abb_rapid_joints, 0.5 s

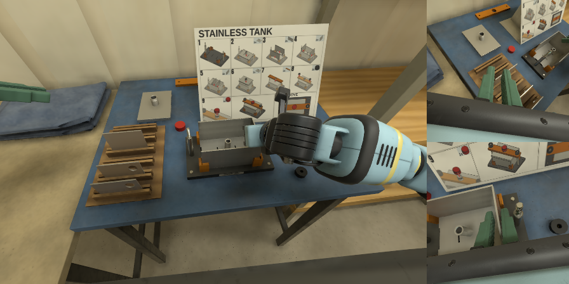R joints 85 42 -69 128 -151 91 72, 522 -157 84, 71 2 -71, 3 -100 0, 13. L joints 88 79 -47 115 -78 55 -11, 520 310 243, 57 -57 -59, -71 -70 0, 13. Torso joints 426. Base. Head -5 50. Camera 181 -7 464, 64 -6 -77, -9 -100 0
T_ROB_R: MoveAbsJ [84.6,41.8,-69.0,128.0,-151.5,91.1,72.3], vmax, fine, tool0;
T_ROB_R: g_MoveTo 12.7;
T_ROB_L: MoveAbsJ [88.0,78.5,-47.0,115.4,-77.7,54.6,-11.5], vmax, fine, tool0;
T_ROB_L: g_MoveTo 12.8;
Set_torso [425.9];
Set_base [0.0,0.0,0.0];
Set_head [-5.1,50.0];

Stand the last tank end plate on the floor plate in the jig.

T_ROB_R: MoveAbsJ [92.0,39.4,-62.4,130.8,-139.7,96.4,67.6], vmax, fine, tool0;
T_ROB_R: g_MoveTo 23.7;
T_ROB_L: MoveAbsJ [88.0,78.5,-47.0,115.4,-77.6,54.6,-11.5], vmax, fine, tool0;
Set_base [0.1,-0.1,0.0];
